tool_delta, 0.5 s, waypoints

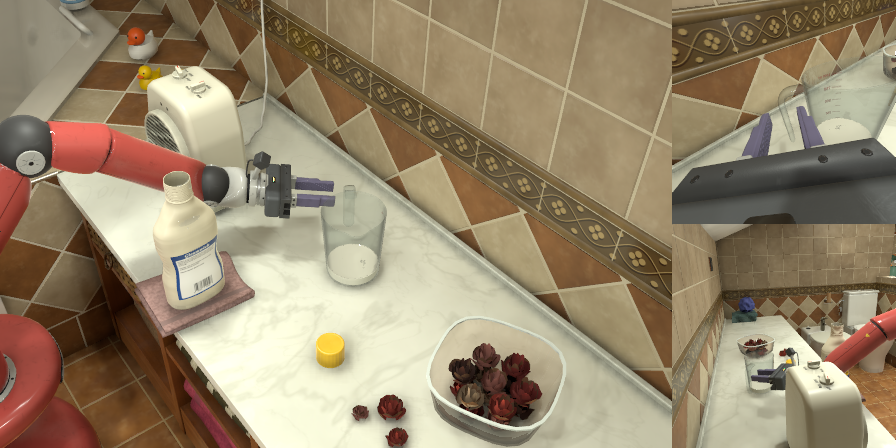R -17 890 1125, 99 13 6, 6 0 -100, 36. Camera 1004, 0 65 76, 100 0 0

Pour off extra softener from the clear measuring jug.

R499499505500503500500
